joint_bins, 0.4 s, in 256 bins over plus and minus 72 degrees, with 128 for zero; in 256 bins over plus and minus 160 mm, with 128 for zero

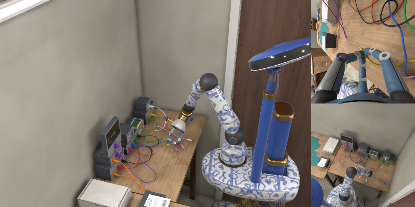R joints 11 24 -29 130 -110 -67 -150, 432 -43 933, 38 64 -66, -34 -56 -75, 1, tips 0 -4 144, 11 3 146, -10 3 146. Torso joints 507. Base. Camera 140 1453 2189, 20 -82 -54, -98 -21 -4

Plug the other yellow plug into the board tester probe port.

123 114 126 142 157 154 143 7 128 128 128 127 128 128 128 128 128 128 128 128 128
